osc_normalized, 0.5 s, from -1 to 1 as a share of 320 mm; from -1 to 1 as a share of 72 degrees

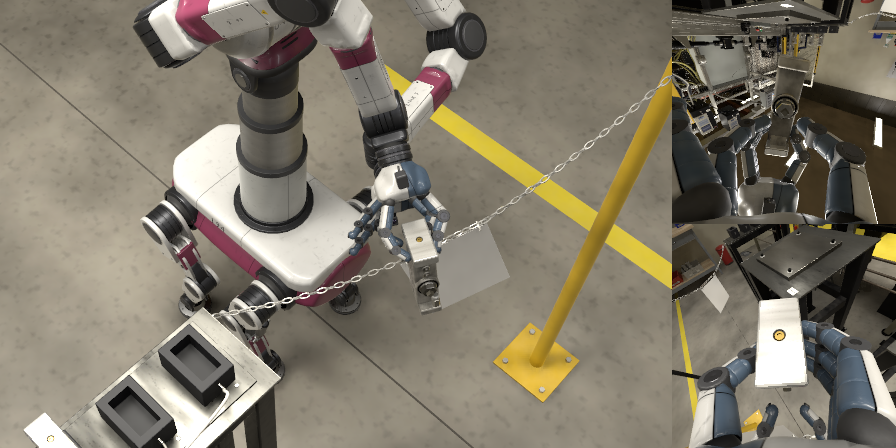R 567 -174 238, 75 -40 -52, -55 -82 -16, 34, tips 0 -28 144, 23 24 146, 0 24 145, -23 24 146. L 517 -126 166, 80 -59 13, 58 81 6, 29, tips 0 24 145, 23 -102 129, 0 -23 147, -23 -102 129. Camera 1008 -914 1552, -36 43 -83, 73 68 4

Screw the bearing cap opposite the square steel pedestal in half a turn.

[0.000, 0.000, 0.000, 0.000, 0.000, 0.000, 0.69, 0.000, 0.000, 0.000, 0.000, 0.000, 0.000, 0.000, 0.000, 0.000, 0.000, 0.000, 0.000, 0.051, -0.038, 0.006, -0.001, 0.000, -0.012, 0.53, 0.000, 0.000, 0.000, 0.000, 0.000, 0.000, 0.000, 0.000, 0.000, 0.000, 0.000, 0.000]
